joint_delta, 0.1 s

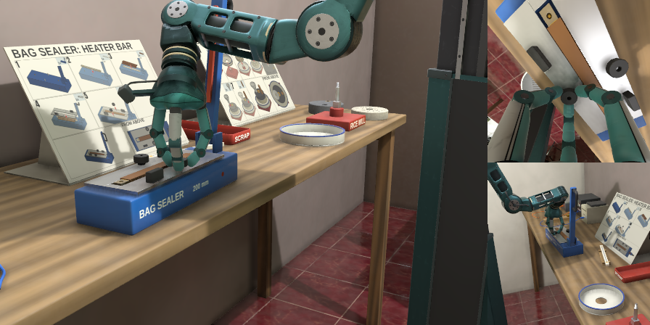R joints 50 16 84 40 -111 80, 369 -237 84, 1 0 -100, -47 -88 -1, 23, tips 0 -20 152, 18 10 152, -16 9 152. Torso joints 807. Base. Camera 676 641 326, -42 -87 -26, -90 44 0

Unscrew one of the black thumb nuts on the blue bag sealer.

R504460558505602650502t500498500i501500500m500500500 B500500500
